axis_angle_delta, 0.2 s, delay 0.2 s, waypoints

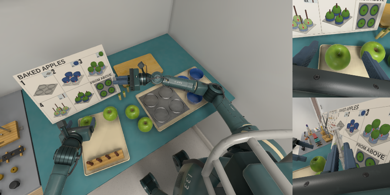R 642 62 193, 47 89 0, 89 -47 -1, 12. L 559 290 125, 75 -33 -57, -40 -92 0, 96. Base. Camera 195 177 774, 42 -29 -86, -54 -84 2

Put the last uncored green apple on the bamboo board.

right position: 0.0 0.0 0.1; rotation: 0.76 -0.60 0.26 0.4; gripper: 0.0
left position: 1.7 -1.1 -4.0; rotation: 0.59 0.79 0.17 0.1
base: 0.0 0.0 0.0
